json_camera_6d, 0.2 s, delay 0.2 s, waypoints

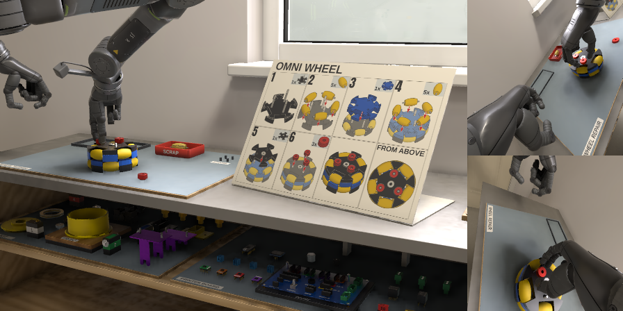R -318 -44 1462, 1 98 22, -33 -20 92, 29, tips 15 25 125, 24 69 125, 6 69 125, -10 40 66, -22 39 59. L -512 -113 1530, 0 98 22, -85 12 -51, 14, tips 17 -27 106, 17 -67 108, 6 -44 74, -10 -40 66, -21 -39 60. Base. Camera 361, -1 -98 -22
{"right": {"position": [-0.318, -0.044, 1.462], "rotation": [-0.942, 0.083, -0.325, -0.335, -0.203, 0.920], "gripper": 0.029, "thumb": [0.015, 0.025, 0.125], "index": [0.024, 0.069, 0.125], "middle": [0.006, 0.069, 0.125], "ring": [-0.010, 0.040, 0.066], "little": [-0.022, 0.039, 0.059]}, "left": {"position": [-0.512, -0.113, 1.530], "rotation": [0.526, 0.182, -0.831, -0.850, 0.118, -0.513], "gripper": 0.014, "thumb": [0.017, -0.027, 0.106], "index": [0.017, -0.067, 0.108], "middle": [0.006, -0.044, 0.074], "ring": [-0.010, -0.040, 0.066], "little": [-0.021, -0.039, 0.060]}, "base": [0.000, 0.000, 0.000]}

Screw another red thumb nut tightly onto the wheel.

{"right": {"position": [-0.318, -0.044, 1.462], "rotation": [-0.951, 0.080, -0.300, -0.310, -0.211, 0.927], "gripper": 0.014, "thumb": [0.015, 0.033, 0.125], "index": [0.024, 0.061, 0.125], "middle": [0.006, 0.062, 0.125], "ring": [-0.010, 0.040, 0.065], "little": [-0.021, 0.039, 0.059]}, "left": {"position": [-0.512, -0.113, 1.530], "rotation": [0.526, 0.182, -0.831, -0.850, 0.118, -0.513], "gripper": 0.014, "thumb": [0.017, -0.027, 0.106], "index": [0.017, -0.067, 0.108], "middle": [0.006, -0.044, 0.074], "ring": [-0.010, -0.040, 0.065], "little": [-0.021, -0.039, 0.060]}, "base": [0.000, 0.000, 0.000]}
